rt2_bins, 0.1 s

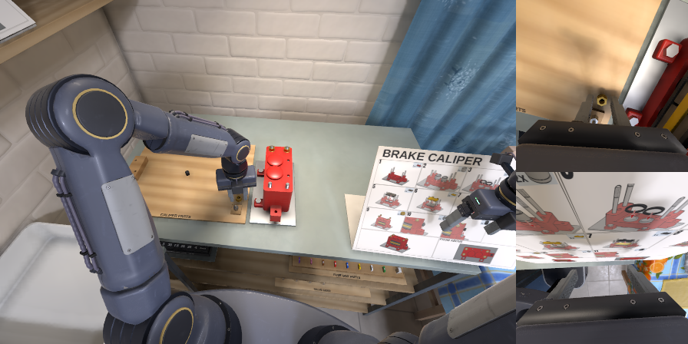R 383 -420 967, 0 1 -100, 12 -99 -1, 92. L 433 159 846, -1 0 -100, 34 -94 0, 32. Base. Head 12 50. Camera 48 15 1461, 62 13 -77, 20 -98 0

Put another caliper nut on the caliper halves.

0 128 128 128 128 128 128 42 128 128 127 128 128 128 181 128 128 128 128 128
